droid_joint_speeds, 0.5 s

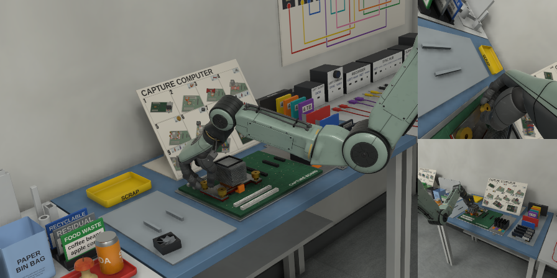R joints -23 24 83 -15 -69 -4, 706 212 851, 10 -27 -96, 93 37 0, 14, tips 16 39 148, 31 70 149, 9 74 150, -14 52 67. Torso joints 658. Base. Camera -389 1008 1493, 74 -56 -36, -63 -76 -11

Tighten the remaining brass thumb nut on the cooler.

[-0.13, 0.14, -0.23, -0.45, -0.21, 0.78, 1.00, 0.008, 0.016, -0.010, -0.001, -0.006, -0.003, -0.002, -0.007, -0.005, 0.000, 0.000, 0.000, 0.000, 0.000, 0.000, 0.000]
